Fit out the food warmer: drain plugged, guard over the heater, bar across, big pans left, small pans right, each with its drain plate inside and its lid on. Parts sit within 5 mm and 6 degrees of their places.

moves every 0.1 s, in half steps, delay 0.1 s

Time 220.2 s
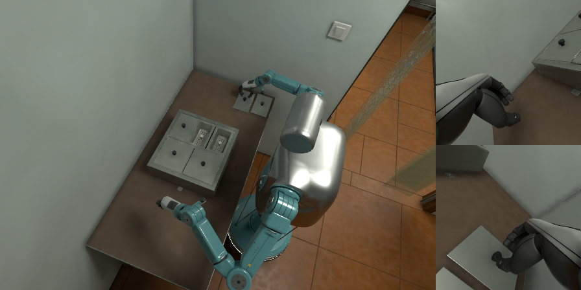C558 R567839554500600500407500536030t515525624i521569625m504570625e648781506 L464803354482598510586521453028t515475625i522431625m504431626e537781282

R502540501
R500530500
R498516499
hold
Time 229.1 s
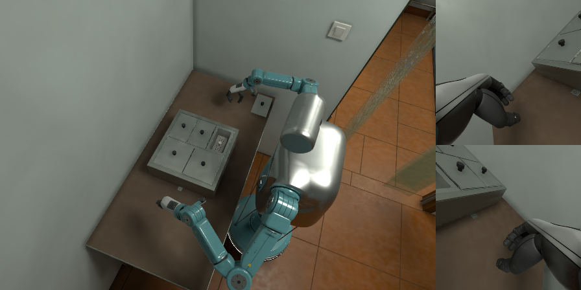C558 R549822528505600493402506521030t515524624i522569626m504569625e639773514 L464803354482598510586521453028t515475625i522431625m504431626e537781282

R601522546504494501500
R605522541506494502500
R607522538506494502500
R606522537504492501500
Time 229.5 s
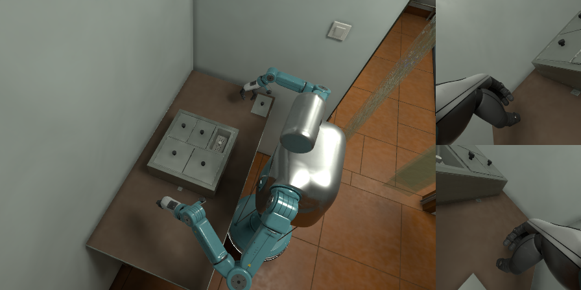C558 R570826537502600496401503516030t515524624i522569626m504569625e654776505 L464803354482598510586521453028t515475625i522431625m504431626e537781282

R604524535504492501500
R594532532504494501500
R580540527504494501500
R551544518
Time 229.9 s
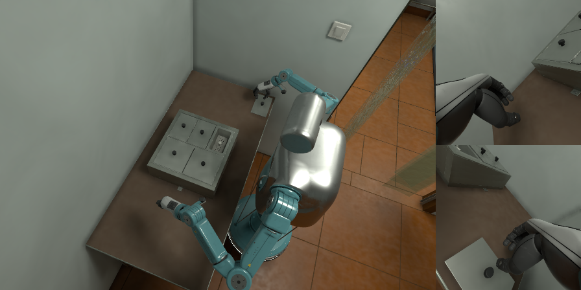C558 R591832545500600499401500511030t515524624i522569626m504569625e664780495 L464803354482598510586521453028t515475625i522431625m504431626e537781282

R523544507
R506528502
hold
hold
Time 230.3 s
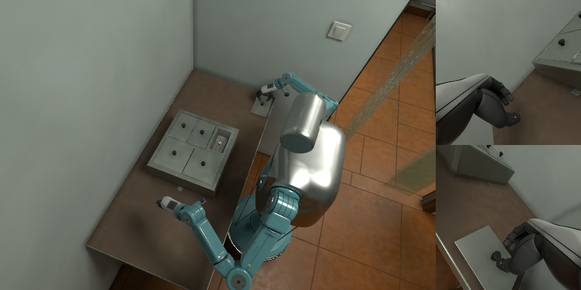C558 R596839547500600500401500510030t515524624i522569626m504569625e664782492 L464803354482598510586521453028t515475625i522431625m504431626e537781282

hold
hold
R498520499t500499500i499501500m501502500
R496540499
R497544500m500501500
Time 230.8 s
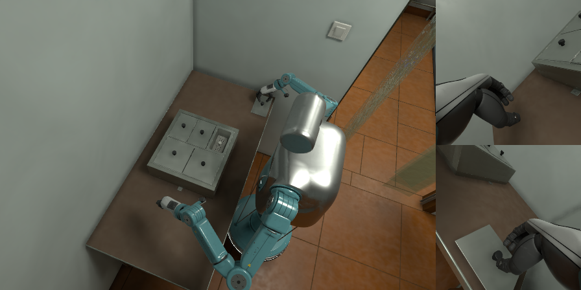C558 R596841546500600500401500510031t515524624i521570626m504570625e664783492 L464803354482598510586521453028t515475625i522431625m504431626e537781282

R499534502
R500520500
hold
hold
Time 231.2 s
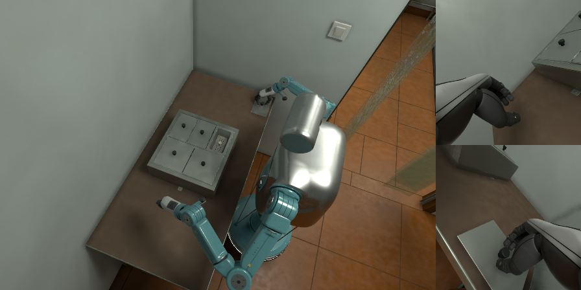C558 R595848547500600500401500510032t515523624i521570626m504570625e662786492 L464803354482598510586521453028t515475625i522431625m504431626e537781282

hold
Rt500504500i500494500m500495500
hold
Rt500504500i500494500m500495500
Rt500504500i500494500m500495500
Ri500494500m500495500
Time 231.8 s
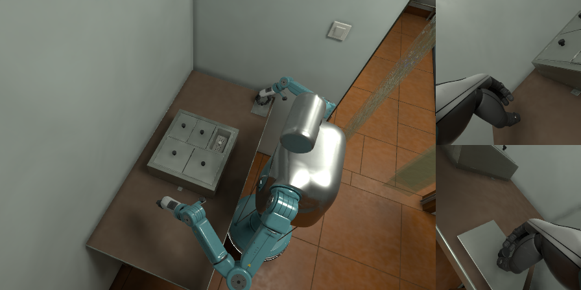C558 R595847547500600500401500510023t515527624i521565626m504566625e662786492 L464803354482598510586521453028t515475625i522431625m504431626e537781282

Rt500503500i500494500m500495500
Rt500499500i500499499m500495500
Rm500495500
Rm500495500
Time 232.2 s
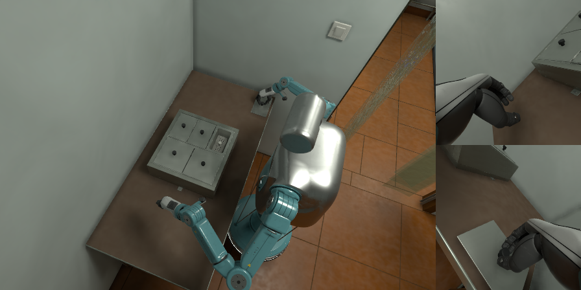C558 R595847547500600500401500510017t515528624i521561626m504560625e662786492 L464803354482598510586521453028t515475625i522431625m504431626e537781282

Rt501504499i500497499m500500499
Rt501510498i500493499m500499499
Rt501515496i500491497m501498498
R498486499t501512497i500493498
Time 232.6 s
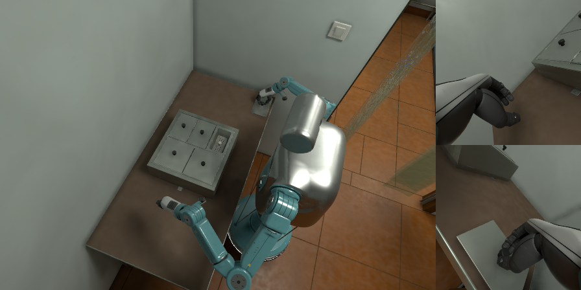C558 R595847547500600500401500510015t515528624i521560625m504558625e662786492 L464803354482598510586521453028t515475625i522431625m504431626e537781282

R496460499i499493498m500497499
R484432494
R465416485
R440418477500500503500t501512497i500491497m500496498
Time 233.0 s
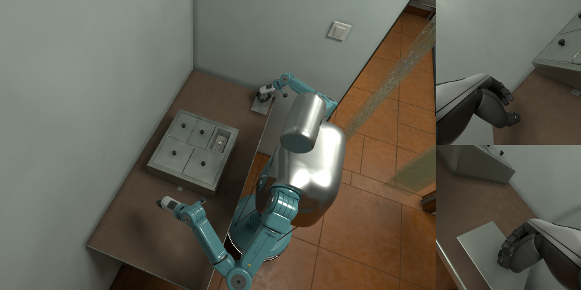C558 R593838546500600501401500510014t515529624i521560626m504558625e663783492 L464803354482598510586521453028t515475625i522431625m504431626e537781282

R420434470t501514497i500490497m501495498e486478531
R405450465502500504500t501515496i500489496e476482537
R400462463i499489496
R401470459502500504500
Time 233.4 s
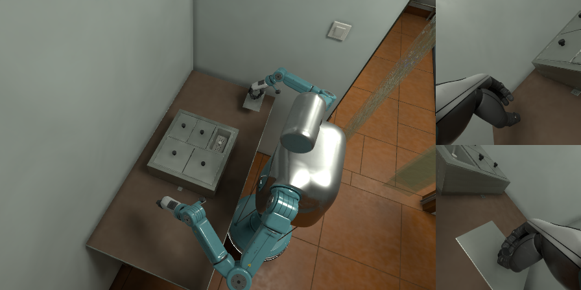C558 R576825539499600502401498510014t515530624i522559626m504558625e661778498 L464803354482598510586521453028t515475625i522431625m504431626e537781282

R403472453502500504500
R407472443
R412470434500500503500
R420470425500500503500
